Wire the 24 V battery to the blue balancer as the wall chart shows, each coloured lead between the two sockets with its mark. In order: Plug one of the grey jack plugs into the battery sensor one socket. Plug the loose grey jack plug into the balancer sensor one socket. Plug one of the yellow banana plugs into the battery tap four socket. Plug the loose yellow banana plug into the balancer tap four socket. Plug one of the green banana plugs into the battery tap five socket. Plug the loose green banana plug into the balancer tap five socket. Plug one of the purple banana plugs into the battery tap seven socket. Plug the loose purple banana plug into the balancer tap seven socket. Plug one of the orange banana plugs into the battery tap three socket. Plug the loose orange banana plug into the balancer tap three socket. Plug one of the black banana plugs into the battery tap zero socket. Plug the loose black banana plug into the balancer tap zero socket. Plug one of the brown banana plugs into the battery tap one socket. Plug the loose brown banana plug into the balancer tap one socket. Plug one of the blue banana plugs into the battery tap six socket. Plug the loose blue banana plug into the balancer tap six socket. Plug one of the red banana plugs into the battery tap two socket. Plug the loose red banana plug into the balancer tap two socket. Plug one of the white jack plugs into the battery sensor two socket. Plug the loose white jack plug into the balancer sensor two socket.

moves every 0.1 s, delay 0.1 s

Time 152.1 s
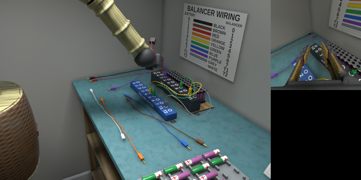C528 R525602522520542588597500477040e437498444

R490495500486469500500
R491495500487469500500
R490497501487468498500
R489497501488468497500
R489497502489468495500
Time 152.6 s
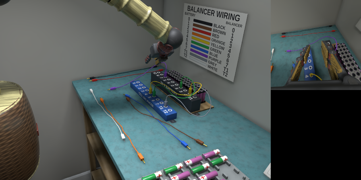C528 R521600522476561575595500531040e447503447

R488497503490468494500
R488497503490468493500
R487498503491469493500
R486498503492469492500
R486498502493468491500
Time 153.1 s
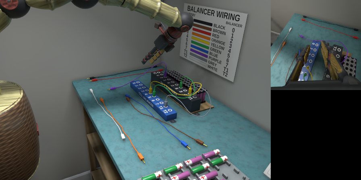C528 R516600524450576542565500576040e454515459

R486498502495468489500
R486499502496468489500
R485498501497468489500
R485498500497469489500
R486498500499469488500
